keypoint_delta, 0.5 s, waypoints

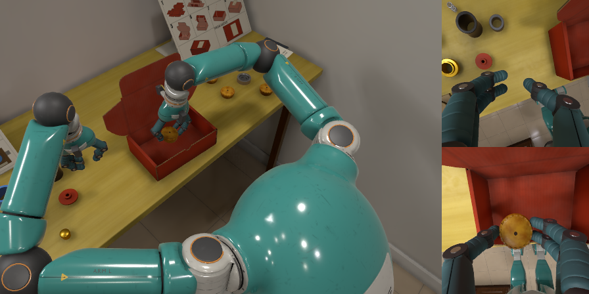R -112 761 666, -18 98 8, 75 8 65, 42, tips 0 -31 145, 12 29 146, -12 29 146. L -303 711 522, -2 97 22, 92 -7 39, 23, tips 0 21 145, 12 -19 146, -12 -19 146. Base. Camera 883, 4 78 63, 100 -5 0

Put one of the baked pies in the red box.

R496499497509502510485500489t500505499i500496499m500497499 L500500500505500502496501498t500500500i500500500m500500500 B500500500
